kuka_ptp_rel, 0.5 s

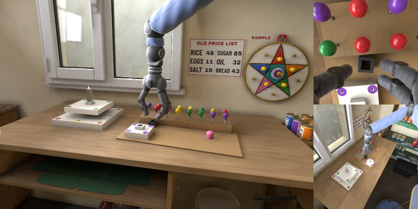R joints 108 47 -125 106 -65 6 -108, 736 -328 922, 1 3 -100, -25 -97 -3, 46, tips 0 -35 176, 15 33 178, -15 33 178. Torso joints 741. Base. Camera -104 -498 1196, 95 17 -26, 19 -98 2

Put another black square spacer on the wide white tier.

PTP_REL {A1 -1.55, A2 -1.19, A3 -0.35, A4 -0.89, A5 0.17, A6 -1.07, A7 0.27}
GRIP(45.8)
